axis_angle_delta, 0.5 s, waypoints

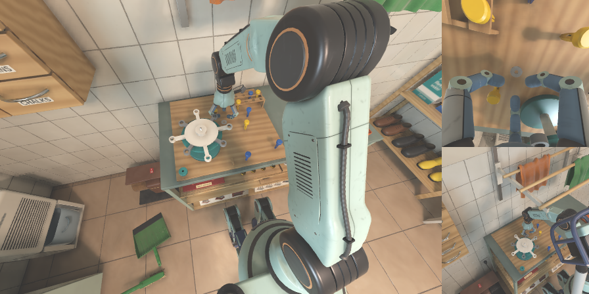R 516 62 64, 0 0 -100, -95 31 0, 38, tips 0 -28 133, 23 13 133, -23 13 132. Base. Camera 53 194 596, 48 -12 -87, -25 -97 0

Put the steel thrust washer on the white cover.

position: -0.1 0.0 -4.1; rotation: -0.01 -1.00 -0.08 0.1; gripper: 3.7; thumb: 0.0 0.2 0.0; index: 0.0 0.0 0.0; middle: 0.0 0.0 0.0
base: 0.0 0.0 0.0
